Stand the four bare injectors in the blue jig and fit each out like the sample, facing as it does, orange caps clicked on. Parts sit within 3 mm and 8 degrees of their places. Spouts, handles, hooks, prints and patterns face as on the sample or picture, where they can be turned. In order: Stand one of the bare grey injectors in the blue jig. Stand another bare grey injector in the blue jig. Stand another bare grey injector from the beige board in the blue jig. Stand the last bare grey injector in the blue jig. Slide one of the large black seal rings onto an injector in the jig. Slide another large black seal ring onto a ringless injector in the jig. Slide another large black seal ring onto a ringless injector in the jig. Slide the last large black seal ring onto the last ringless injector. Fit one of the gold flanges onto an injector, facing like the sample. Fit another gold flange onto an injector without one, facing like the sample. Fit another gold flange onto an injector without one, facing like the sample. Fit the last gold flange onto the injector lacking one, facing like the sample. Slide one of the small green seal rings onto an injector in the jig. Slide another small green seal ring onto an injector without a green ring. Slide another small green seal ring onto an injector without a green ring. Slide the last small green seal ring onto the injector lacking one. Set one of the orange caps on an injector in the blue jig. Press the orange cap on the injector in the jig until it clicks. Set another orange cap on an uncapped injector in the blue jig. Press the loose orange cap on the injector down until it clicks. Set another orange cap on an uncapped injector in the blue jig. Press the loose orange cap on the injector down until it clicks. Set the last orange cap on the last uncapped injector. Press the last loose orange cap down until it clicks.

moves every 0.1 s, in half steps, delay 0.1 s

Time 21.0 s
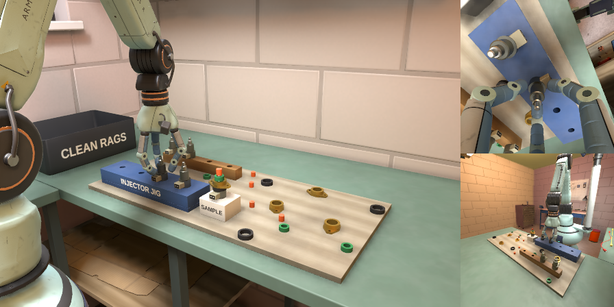C519 R457580456500600500401500514032t500476647i521512647m479512646e439454399

R501458504
R505434517
R510420534500498500500
R517436560
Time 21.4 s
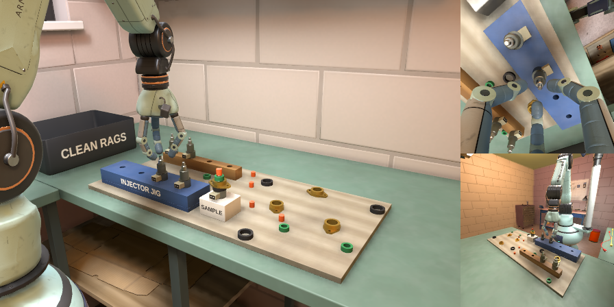C519 R458571458500600501401500514032t500475647i521512646m479512647e437451395

R523464584499498501500
R527494600499496501500
R528516602500496500500
R528528602
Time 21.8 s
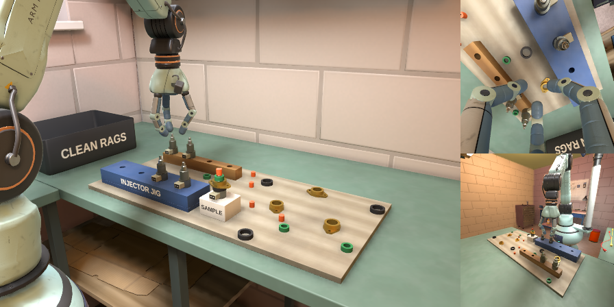C519 R462562475499600500401499512032t500475647i521512646m479512647e439456403

R528532599501498499500
R525530589501496499500
R521526573
R514516547
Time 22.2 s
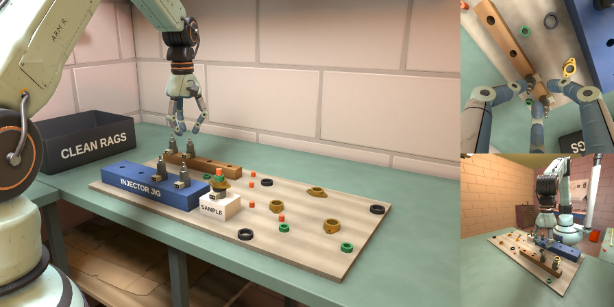C519 R468568496500600499400500510032t500475647i521512646m479512647e444469421

hold
R501500501
hold
hold
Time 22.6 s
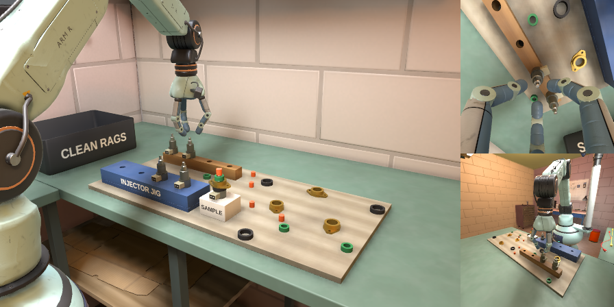C519 R470570502500600500400500509032t500475647i521512646m479512647e445474425

R500514500
R500534500
R499544499500498500500
R500544500
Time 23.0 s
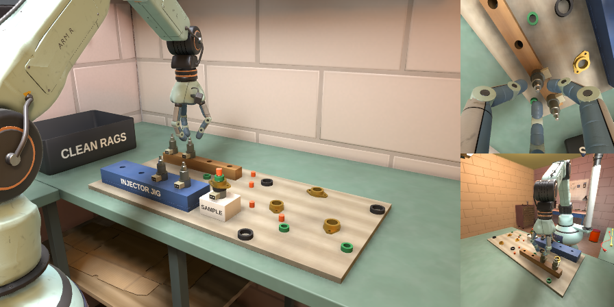C519 R470574502500600500400500509032t500475647i521512646m479512647e446475426

R500536500
R500526500
R500512500
R500504500
